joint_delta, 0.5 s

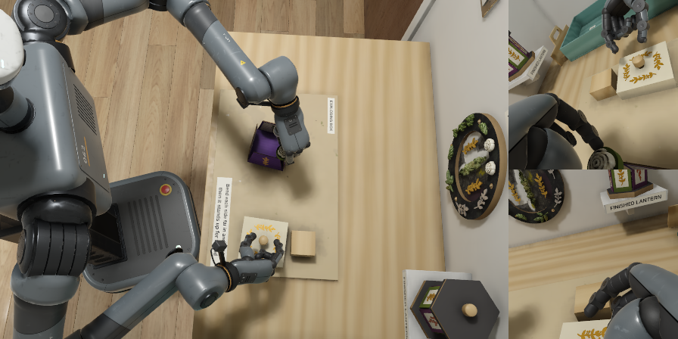R joints -38 46 -5 141 17 -40 90, 423 -265 101, 36 64 -68, 80 -58 -13, 26, tips 17 17 123, 26 75 125, 6 44 75, -13 40 67. L joints 59 39 -63 102 76 -56 -12, 537 -59 120, 1 1 -100, -17 99 0, 20, tips 16 -21 124, 26 -70 125, 6 -45 63, -14 -42 57. Torso joints 666. Base. Camera 349 -400 1181, 9 28 -96, 97 -26 1

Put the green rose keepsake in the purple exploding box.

R501499499499499500500500t500500500i500500500m500500500r500500500 L455600517591533506469484t502489498i499510498m500500500r500500500 B500500500
